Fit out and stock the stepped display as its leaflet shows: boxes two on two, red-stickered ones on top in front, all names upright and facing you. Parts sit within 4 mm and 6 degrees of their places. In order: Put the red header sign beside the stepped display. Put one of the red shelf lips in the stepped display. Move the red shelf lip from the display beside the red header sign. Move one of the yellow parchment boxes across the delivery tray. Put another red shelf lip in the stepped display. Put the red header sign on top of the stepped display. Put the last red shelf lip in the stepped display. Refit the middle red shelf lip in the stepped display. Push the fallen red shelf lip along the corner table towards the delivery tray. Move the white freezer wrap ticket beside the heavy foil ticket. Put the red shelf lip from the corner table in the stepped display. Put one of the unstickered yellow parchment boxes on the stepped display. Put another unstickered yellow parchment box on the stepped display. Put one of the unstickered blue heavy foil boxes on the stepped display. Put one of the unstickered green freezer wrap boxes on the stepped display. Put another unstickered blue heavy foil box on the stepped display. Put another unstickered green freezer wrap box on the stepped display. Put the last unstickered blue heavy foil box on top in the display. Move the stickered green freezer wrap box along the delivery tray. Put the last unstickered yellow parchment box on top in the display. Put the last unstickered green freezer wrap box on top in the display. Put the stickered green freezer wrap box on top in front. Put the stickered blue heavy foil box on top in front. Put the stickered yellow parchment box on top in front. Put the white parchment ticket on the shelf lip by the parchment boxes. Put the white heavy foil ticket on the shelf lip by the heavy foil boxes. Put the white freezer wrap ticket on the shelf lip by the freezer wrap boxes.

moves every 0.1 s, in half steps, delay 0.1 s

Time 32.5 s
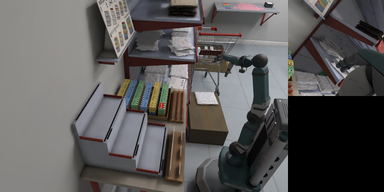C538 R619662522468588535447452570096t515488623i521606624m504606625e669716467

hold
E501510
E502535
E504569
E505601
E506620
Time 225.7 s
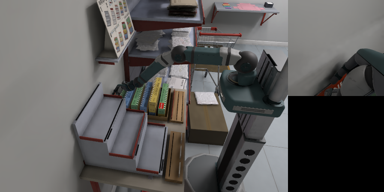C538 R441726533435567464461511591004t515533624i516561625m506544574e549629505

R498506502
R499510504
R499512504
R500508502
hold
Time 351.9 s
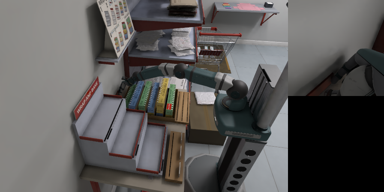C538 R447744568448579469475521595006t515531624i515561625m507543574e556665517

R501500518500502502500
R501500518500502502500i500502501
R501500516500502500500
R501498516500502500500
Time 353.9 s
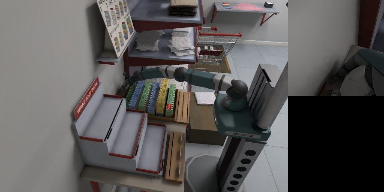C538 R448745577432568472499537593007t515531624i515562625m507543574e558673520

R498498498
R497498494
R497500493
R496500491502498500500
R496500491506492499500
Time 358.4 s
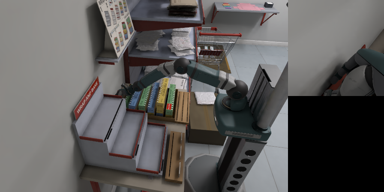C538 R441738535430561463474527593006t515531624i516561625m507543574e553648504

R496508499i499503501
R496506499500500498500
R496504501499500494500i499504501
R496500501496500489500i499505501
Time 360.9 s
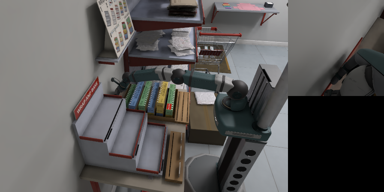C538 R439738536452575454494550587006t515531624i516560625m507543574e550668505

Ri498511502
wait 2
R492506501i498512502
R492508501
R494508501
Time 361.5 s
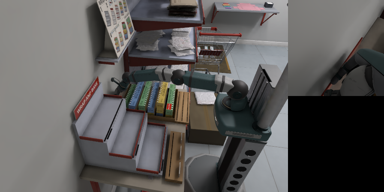C538 R439738536452575454494550587006t515531624i516560625m507543574e550668505

R496508501i498513503
R498508498
R498508498i498514503
R500508498
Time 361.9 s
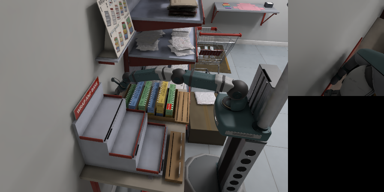C538 R440738536452575454494549587006t515531624i515560626m507543574e550666505

R502508500i498514502
Ri498514502
R504510499
hold
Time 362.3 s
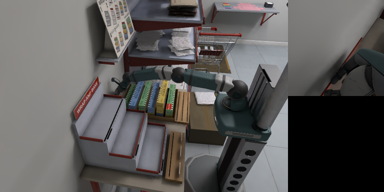C538 R440738536452574454493549587006t515531624i516561626m507543574e551663505

Ri498514501
R502510502
hold
hold
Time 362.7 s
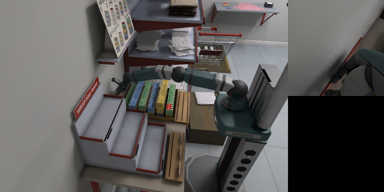C538 R440738536452574454493549587007t515531624i516563625m507543574e551663505

R502508500
R504508499i497511502
R506508499
R506508501
R506508501i498509501
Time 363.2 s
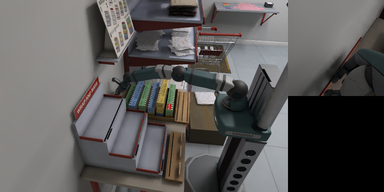C538 R441737535451574454493549587008t515531624i515564626m507543574e551661505

R504506499i499502500
Ri501493499
Ri501492499
R500502500500500500500i501494499
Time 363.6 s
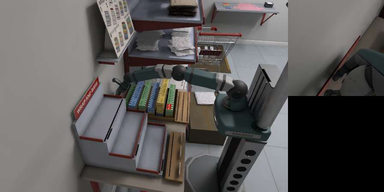C538 R441738535452575454494549587010t515531624i514568627m507543574e551660505

hold
R500500500500500502500
R502506502505496507500i500499500
R504512501508494513500
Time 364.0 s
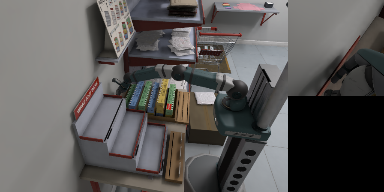C538 R441739535451574454493549587008t515531624i515564626m507543574e551659505

R504514501512490518500
R502514500514490518500
R498510500511494514500
R494506503
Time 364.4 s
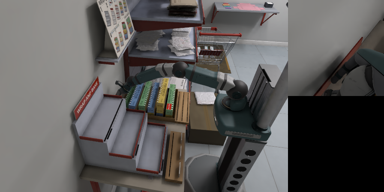C538 R442742535446572457482540590007t515531624i515563626m507543574e552654505

R495502505503500504500
R498500509
R499498514500502502500
R499498518
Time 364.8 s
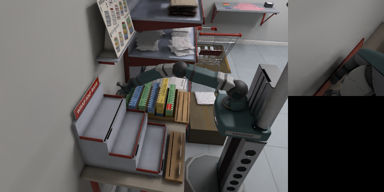C538 R441742537444572458481538590006t515531624i515561625m507543574e552654505

R500498520500504500500i500503500
R500500522
R500500522i500504501
R501500518500502500500
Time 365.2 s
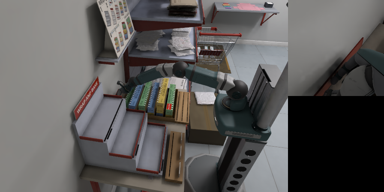C538 R442742541444572459483538591005t515531624i516560624m507543574e553655507

R504498509i499505501
R507496505
R510488500502498500500
R514482497504496499500
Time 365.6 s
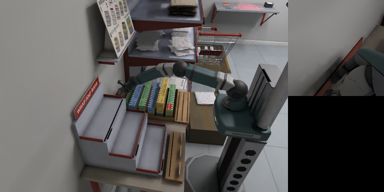C538 R443742542443572460483538591007t515531624i515564626m507543574e553653507

R510484498i500499500
hold
hold
hold
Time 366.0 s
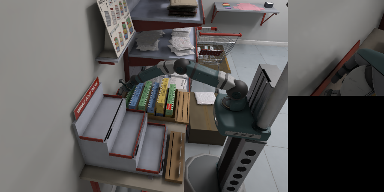C538 R445739542444572460482536591007t515531624i515564626m507543574e554650507

R509478492502496500500t500498500i500502500
R519454480506492501500
R531434462507488503500i500501500
R540428444507486503500
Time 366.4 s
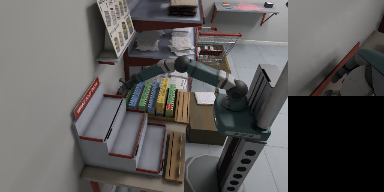C538 R447733540445573460478534592009t515530624i515565626m507543574e557640505

R546430428506486501500
R550438417506484501500
R550446411504484501500
R552450409504484501500
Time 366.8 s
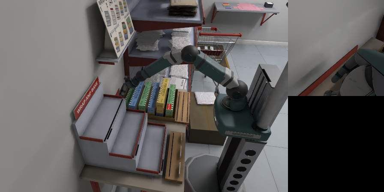C538 R457720525448574458468529590010t515529624i515565626m507543574e565620497

R551456405504484499500
R551460403504482499500
R551464401504482499500
R551466401504482501500
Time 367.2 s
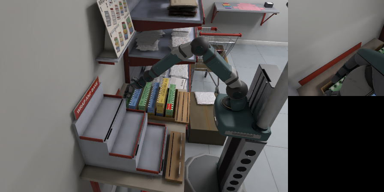C538 R468711507452575454458526587010t515529624i515565626m507543574e575607489

R552470399504480501500
R550474397504478501500
R549480395504478501500
R549484393504476501500
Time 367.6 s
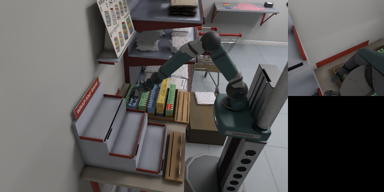C538 R479705487458576451445522581010t515529624i515565626m507543574e584599481

R549486391504476501500
R549490391504474501500
R549496391504474501500
R549500391504472501500
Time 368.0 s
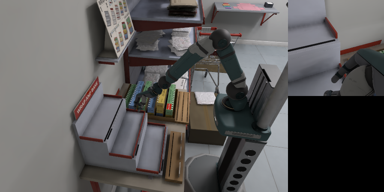C538 R490702466466577446432518571010t515529624i515565626m507543574e592595475

R549504391505472503500
R549508393505470503500
R551512393505470503500
R553514394505470503500
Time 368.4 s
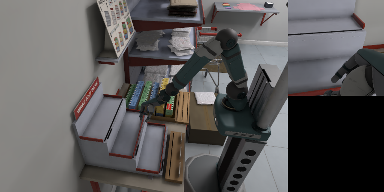C538 R500704445475579444418514556010t515529624i515565626m507543574e596593469

R556516396503470506500
R558518396503470506500
R560522399505468503500
R563524401505468505500
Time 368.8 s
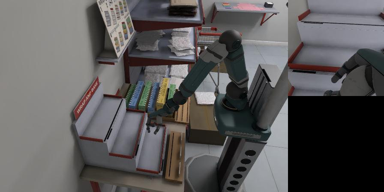C538 R512707425484580442408510538010t515529624i515565626m507543574e597593463

R567528404503468506500
R568530406503468506500
R570532409503468506500
R573536413503470506500
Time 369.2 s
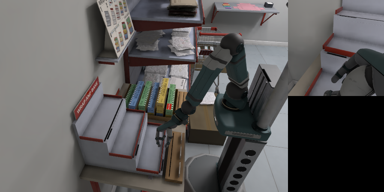C538 R526713406494582443401504516010t515529624i515565626m507543574e596595456

R571546424503472504500
R565554435503474504500
R546554453501482504500
R527546472498490502500
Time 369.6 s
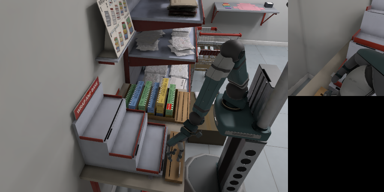C538 R539723393502583444400501497010t515529624i515565626m507543574e593600446

R512528488
R505510495
hold
hold
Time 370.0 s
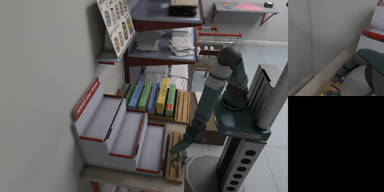C538 R541727390503583444400500495010t515529624i515565626m507543574e591603443

R508512499498500500500
R516526499
R514538499498500498500
R508540499
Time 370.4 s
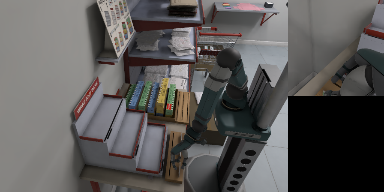C538 R544731390503582443400500494010t515529624i515565626m507543574e588606440

R504538499498500500500
R502530500
R500518502
hold
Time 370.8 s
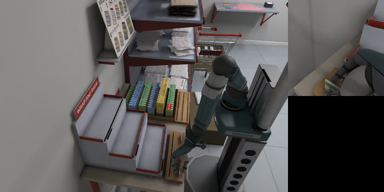C538 R544738390503582442400500495010t515529624i515565626m507543574e584611436

hold
hold
Rt500504500i500496500
hold
Ri500495500
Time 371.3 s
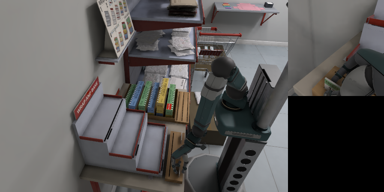C538 R544738390503582442400500495007t515531624i515563626m507543574e584611436

Rt500503500i501495500
Rt500503500i501495500
Ri501495500
Rt500503500i501495500
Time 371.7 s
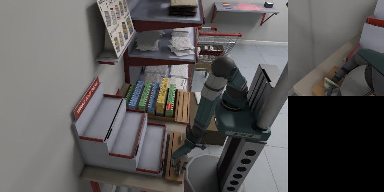C538 R544738390503582442400500495000t515535624i516557626m507543574e584611436

Rt500503501i501495500
Rt500503500i500500499
Rt500504500i500500499
Rt500503499i500493498
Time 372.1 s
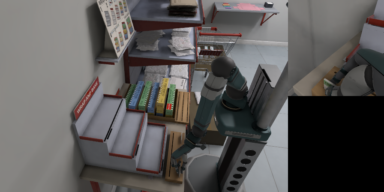C538 R544738390503582442400500495000t515537625i517555626m507543574e584611436

Rt500506498i501489497m500500497
R500490500
R500472500m500500497
R496450503500502500500m500500497
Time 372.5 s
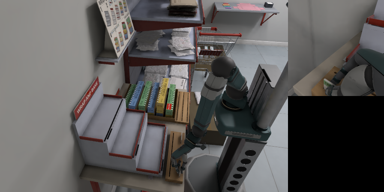C538 R544737390503582442400500495000t515537625i516553626m507543572e586609437

R487432507500504500500m500500497
R469424520500508500500t500507498i501493498m500500497
R449426540500514500500
R434436559500520500500m500500497
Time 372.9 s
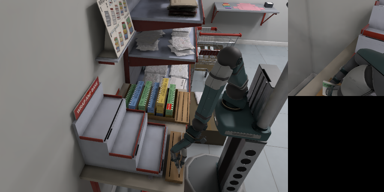C538 R540723393501581442400500499000t514538624i516552626m507543568e594599448

R427442569500524500500
R429450576500524498500
R430454582500524500500t502507498m500501498
R431458588500524500500
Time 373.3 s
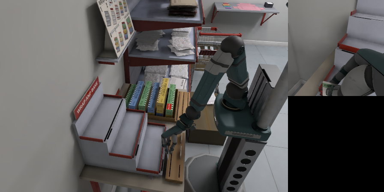C538 R525712407492581442401501516000t514538624i516552626m507543566e597594458

R434462592500524500500
R434466594500524500500
R437468597500524500500
R440470601500524500500
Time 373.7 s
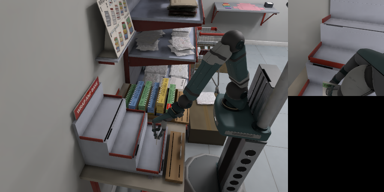C538 R512704424482581444405501532000t514538624i516552626m507544564e599592465

R442474603500524500500
R444478604502524500500
R445480608502524500500
R447484608500524500500
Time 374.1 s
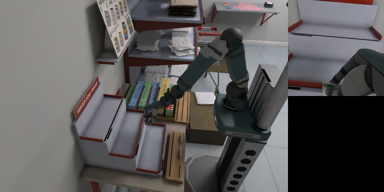C538 R500698444473581448412502548000t514538624i516552626m507544564e598592471

R447488610500524500500
R450494611500524500500
R450496611500522500500
R452500611500522500500
